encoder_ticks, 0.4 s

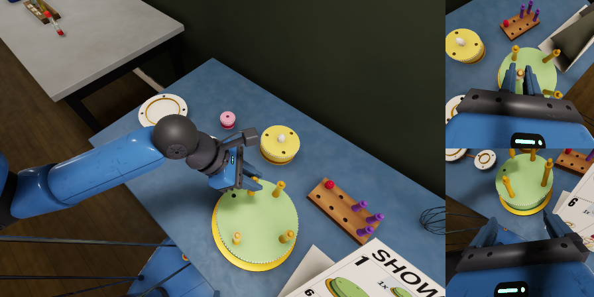R joints 2 -51 137 41 -63 113, 227 -90 190, 42 57 -71, 81 -59 0, 94. L joints -12 -30 135 15 -66 157, 369 101 211, 56 -36 -74, -54 -84 0, 19. Torso joints 804. Base. Camera 224 -34 669, 23 46 -86, 88 -48 -2
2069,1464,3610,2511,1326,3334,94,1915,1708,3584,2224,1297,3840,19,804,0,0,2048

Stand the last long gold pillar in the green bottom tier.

2067,1464,3610,2510,1327,3336,94,1970,1661,3583,2225,1342,3827,0,804,0,0,2048
